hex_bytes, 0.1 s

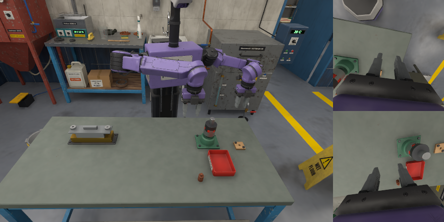R 131 511 679, 1 100 0, 100 -1 6, 50. L 444 575 852, 0 100 0, 100 0 2, 34. Base. Camera 722, 2 59 80, 100 -3 0

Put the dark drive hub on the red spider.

80080080080080080078C800800800800800800A20800800800
